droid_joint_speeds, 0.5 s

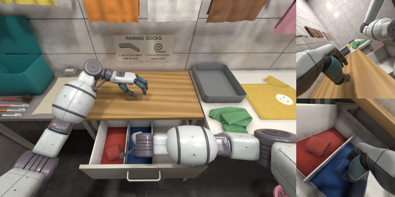R joints 73 31 -93 116 20 -78 78, 490 49 663, -18 -4 -98, 96 23 -18, 18, tips 22 36 153, 30 74 155, 6 74 154. L joints 58 24 -22 91 94 -80 -61, 708 47 899, 0 -50 -87, 0 87 -50, 36, tips 21 -30 153, 30 -86 154, 6 -86 154. Torso joints 454. Base. Head 0 48. Camera 208 0 1409, 67 0 -74, 0 -100 0

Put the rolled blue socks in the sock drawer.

[0.00, 0.00, 0.00, 0.00, 0.00, 0.00, 0.00, 0.51, 0.000, -0.050, 0.003, 0.000, 0.058, 0.003, 0.000, 0.056, 0.003, 0.00, 0.00, 0.00, 0.00, 0.00, 0.00, 0.00, 0.70, 0.000, 0.000, 0.000, 0.000, 0.000, 0.000, 0.000, 0.000, 0.000, 0.000, 0.000, 0.000, 0.000, 0.00, 0.00]
